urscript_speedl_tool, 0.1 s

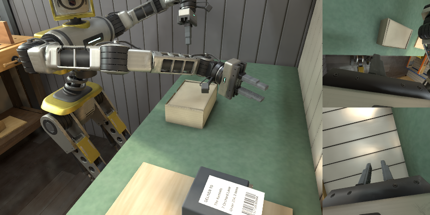R 268 325 595, 68 13 -73, -9 99 9, 28. L 103 292 1007, -2 89 -45, -39 -42 -82, 0. Base. Camera 492, -2 52 85, 100 4 0

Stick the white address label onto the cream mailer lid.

speedl(in_tool([-0.001, 0.000, 0.000, 0.01, 0.05, 0.00]), a=5) # right
rq_move(191) # right
speedl(in_tool([0.000, 0.000, 0.000, 0.00, 0.00, 0.00]), a=5) # left
rq_move(255) # left
set_base([0.000, 0.000, 0.00])
